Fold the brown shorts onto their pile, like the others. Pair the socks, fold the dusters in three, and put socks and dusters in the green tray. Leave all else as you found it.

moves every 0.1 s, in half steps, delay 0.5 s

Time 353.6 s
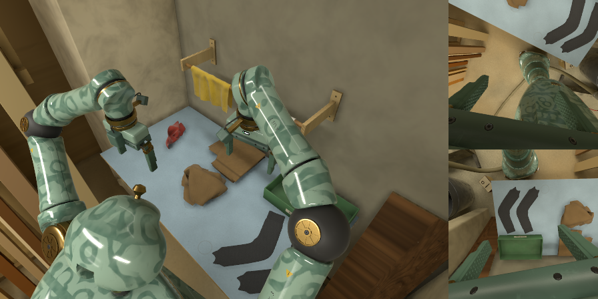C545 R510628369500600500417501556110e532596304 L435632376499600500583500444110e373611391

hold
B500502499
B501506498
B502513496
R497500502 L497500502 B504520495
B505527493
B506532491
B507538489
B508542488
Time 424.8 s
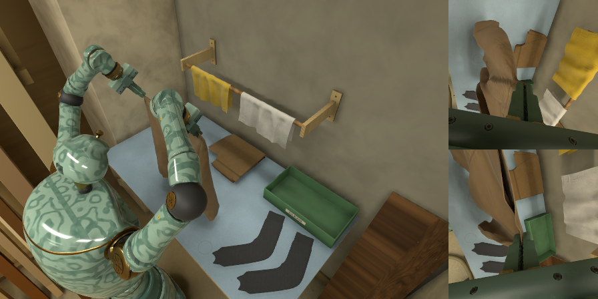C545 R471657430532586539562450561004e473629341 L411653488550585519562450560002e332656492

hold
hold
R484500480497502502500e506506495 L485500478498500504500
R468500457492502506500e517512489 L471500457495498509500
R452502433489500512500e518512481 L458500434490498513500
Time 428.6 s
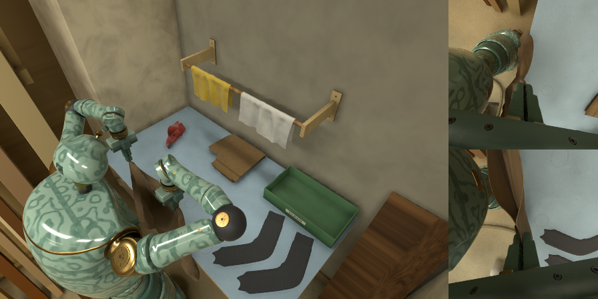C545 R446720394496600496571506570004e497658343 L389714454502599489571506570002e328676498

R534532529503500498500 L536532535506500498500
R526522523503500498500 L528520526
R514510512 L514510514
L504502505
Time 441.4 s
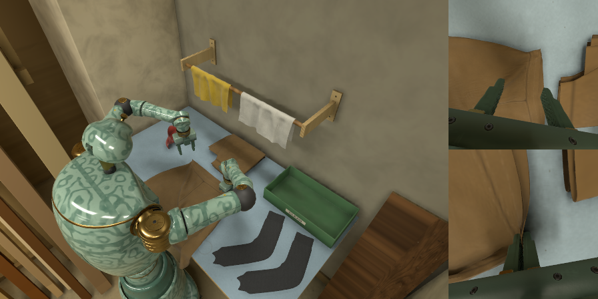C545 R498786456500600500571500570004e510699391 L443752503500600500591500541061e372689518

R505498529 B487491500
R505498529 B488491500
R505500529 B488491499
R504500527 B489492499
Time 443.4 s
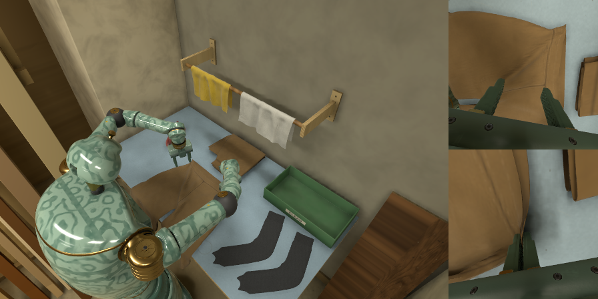C545 R498786456500600500572500570004e493704388 L440752480501600500593499537061e370689498

L513508423494532492500
L513510423494532489500
L513510423494532489500
L511510424495534491500
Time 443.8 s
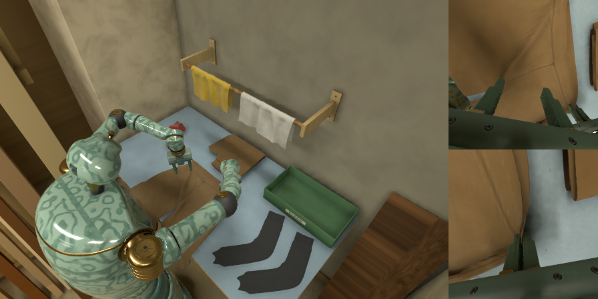C545 R498786456500600500572500570004e493704388 L442752468506600497598495519061e372690498

L513512426495534491500
L514514425496532488500
L514516425496530485500
L513520426496530483500
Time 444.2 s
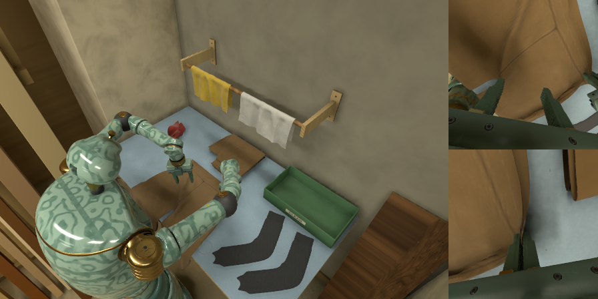C545 R498786456500600500572500570004e493704388 L445754452511599491599488495061e378693496

L514526428496530483500
L515530426496530483500
L514536425498530484500
L515538426498530484500
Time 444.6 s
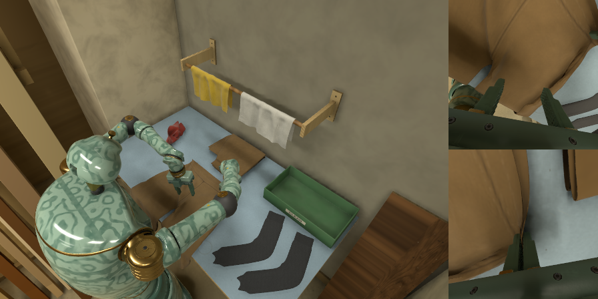C545 R498786456500600500572500570004e493704388 L448757436515598485594481472061e386696493

L515538429496528483500
L512532442496524485500
L509524457498518488500
L505512478
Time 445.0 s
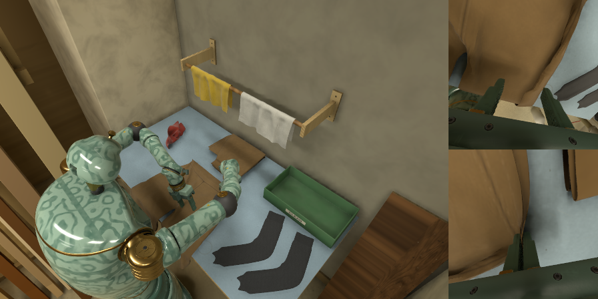C545 R498786456500600500572500570004e493704388 L451763420523595478582469452061e393702488

hold
L497498500500500500500
L498498501
L499500498500500500497
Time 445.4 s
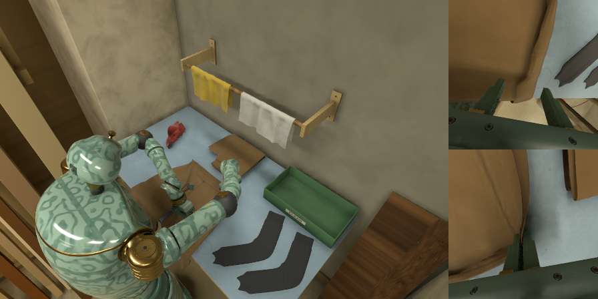C545 R498786456500600500572500570004e493704388 L454771406529591471567459438061e399710482

L497504492496500498500
L492508483495500497495
L488514479494500492500
L487520474491500492496
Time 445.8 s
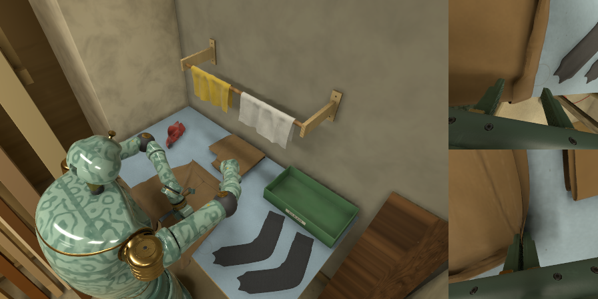C545 R498786456500600500572500570004e493704388 L455772403530591470563458435061e400711480

L488522476490500490500
L491524482490500490496
L494526487490500490500
L497526492493500491500
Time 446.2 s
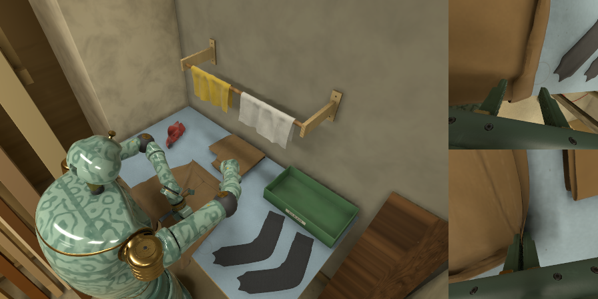C545 R498786456500600500572500570004e493704388 L454773402531590468563456436053e400713480

L498522497496500495500
L499518498
hold
hold
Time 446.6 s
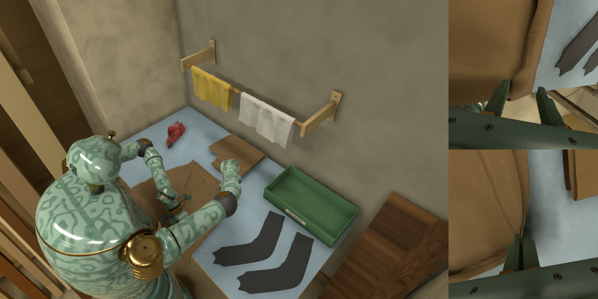C545 R498786456500600500572500570004e493704388 L452778397537585462559447439045e396721480

hold
hold
L500502500
L500504500
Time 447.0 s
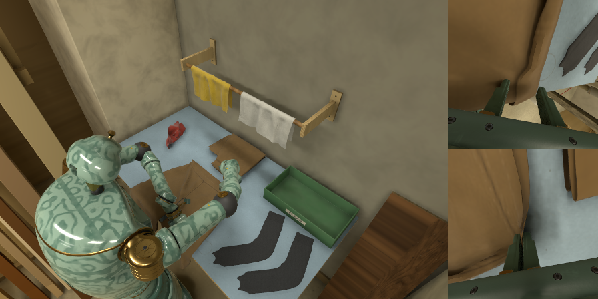C545 R498786456500600500572500570004e493704388 L452783396540582459557443441045e393726479

hold
hold
hold
L500504500
hold
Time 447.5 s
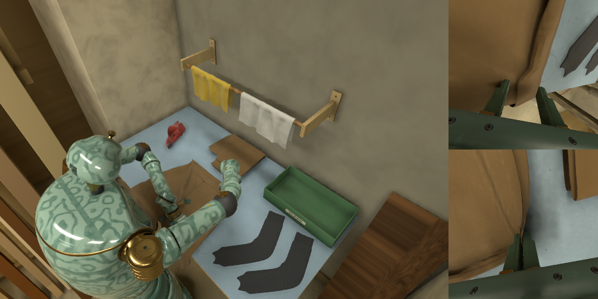C545 R498786456500600500572500570004e493704388 L452783396540582459557443441044e393726479

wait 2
L500502497
L502498496
L505498493
L508496491
L511498488
L511498488
L511500488
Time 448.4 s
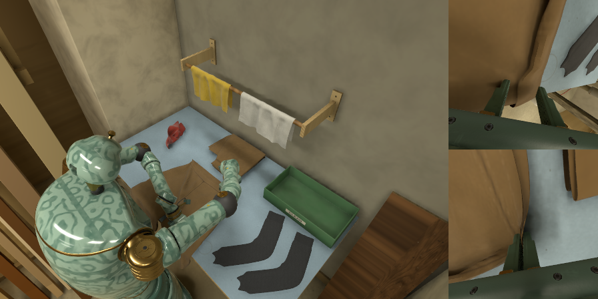C545 R498786456500600500572500570004e493704388 L452783396540582459557443441044e393726479

L508498488
L510500490
L511500488
L510500487
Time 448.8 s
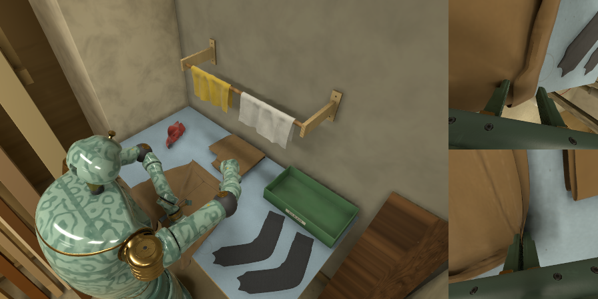C545 R498786456500600500572500570004e493704388 L454783394540582459558443441045e395726477

L508498488e507508489
L508498491
L507500492
hold
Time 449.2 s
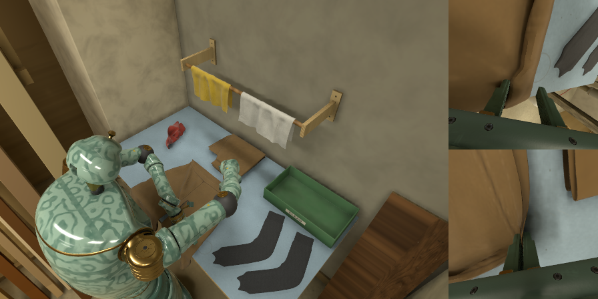C545 R498786456500600500572500570004e493704388 L456783392540582459558443441045e397727476

hold
hold
L498500501500500500494
L498500501500500500487
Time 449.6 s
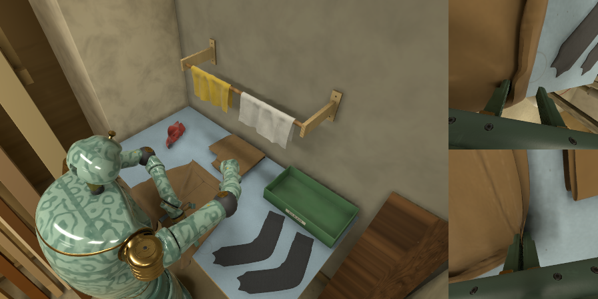C545 R498786456500600500572500570004e493704388 L458783389540582459557443441045e399728473

L498502501
L498502501500500500494
hold
L499502498500500500493
L499502498
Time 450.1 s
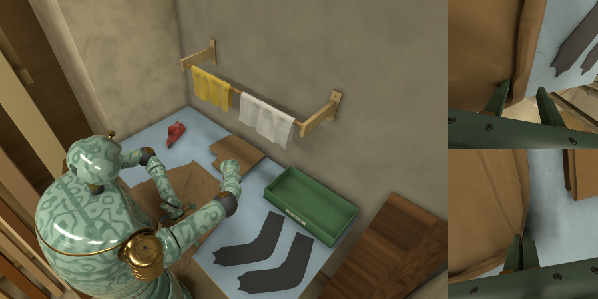C545 R498786456500600500572500570004e493704388 L458783389540582459557443441040e399728473

L498502501500500500493
L498502501
L498502501500500500496
L498502501
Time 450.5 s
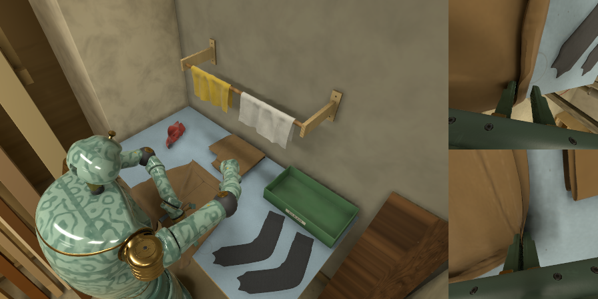C545 R498786456500600500572500570004e493704388 L458783390540582459558443441018e399728473

L498502501500500500495
L497502500
hold
hold
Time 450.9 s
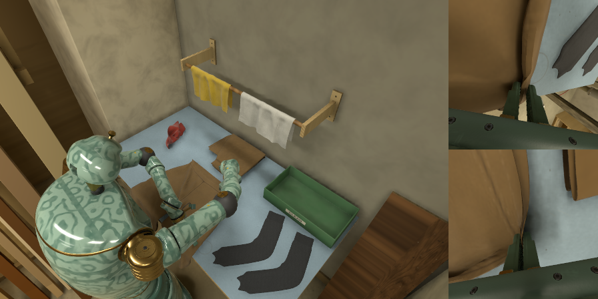C545 R498786456500600500572500570004e493704388 L458784390540582459558443441012e399728473

hold
L500500500
hold
hold
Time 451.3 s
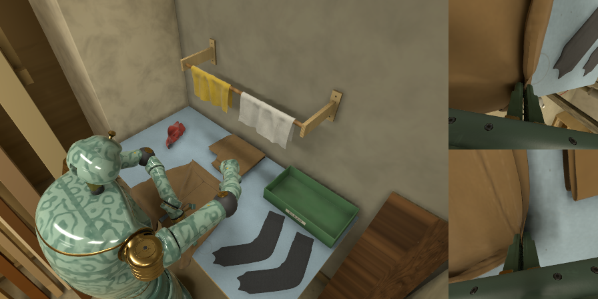C545 R498786456500600500572500570004e493704388 L458785390540582459558443441004e398729474

hold
R497490500500508500500 L503486495501500502500
R496480501500516500500 L509470493502500506500
R494470502500524500500 L513452490502500509500
R491464502500528500500 L511444491502500512500
R491460505500532500500 L509440495503502513500
R489462506500532500500 L506442498503502513500
R488466507500532500500 L500446500504500512500
